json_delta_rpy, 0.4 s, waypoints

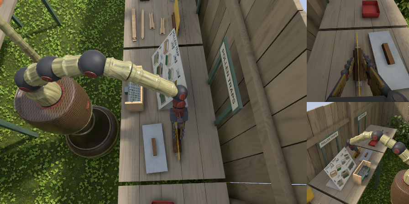R 803 -250 938, 1 -59 -81, -100 -3 1, 26. Base. Camera 706 -480 1990, -4 39 -92, 100 0 -4

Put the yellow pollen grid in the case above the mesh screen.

{"arm": {"position": {"x": -0.8, "y": -2.7, "z": -13.2}, "rotation": {"roll": 0.1, "pitch": -0.6, "yaw": 0.0}}, "base": {"forward": 0.1, "left": 0.0, "turn_left": 0.0}}
